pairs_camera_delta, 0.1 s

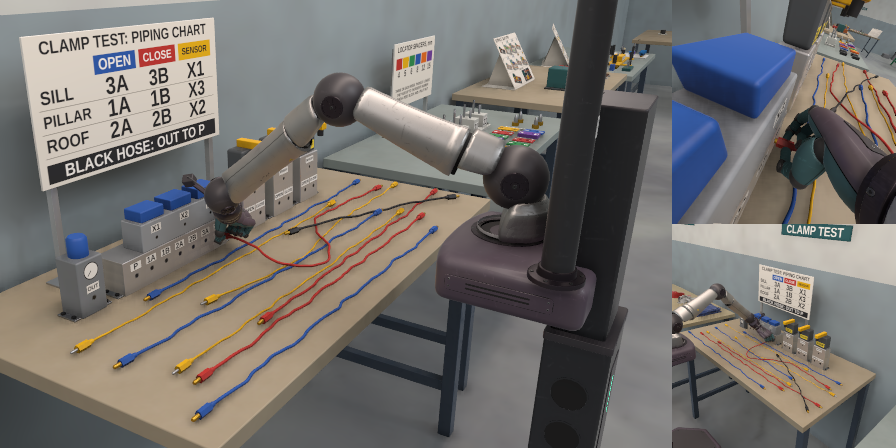R -273 38 1656, -34 74 58, 44 -41 79, 1, tips 15 36 104, 18 58 108, 7 46 63, -10 43 56, -22 42 51. Base. Camera 671, 2 -93 -37

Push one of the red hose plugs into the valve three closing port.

position x=-9 y=-3 z=-1 rotation rx=+0.0 ry=-0.7 rz=-0.1 grip=-1 thumb thumb_x=+7 thumb_y=+21 thumb_z=-13 index index_x=+5 index_y=-23 index_z=-16 middle middle_x=+0 middle_y=+0 middle_z=+0 ring ring_x=+0 ring_y=+0 ring_z=+0 little little_x=+1 little_y=+0 little_z=+0 | base forward=+0 left=+0 turn_left=+0.0
